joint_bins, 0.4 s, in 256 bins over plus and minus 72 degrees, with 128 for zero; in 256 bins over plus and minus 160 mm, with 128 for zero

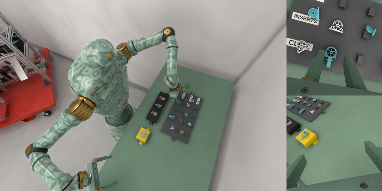R joints -51 55 73 123 144 -77 154, 350 -424 171, 58 60 -55, 69 -72 -5, 110. L joints 122 33 -128 112 -124 63 66, 539 159 60, 39 -2 -92, -4 -100 1, 35. Torso joints 275. Base. Camera 565 -361 916, -29 45 -85, 91 42 -8

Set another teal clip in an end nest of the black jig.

128 128 128 128 128 128 128 255 125 129 129 125 129 128 124 82 129 128 128 128
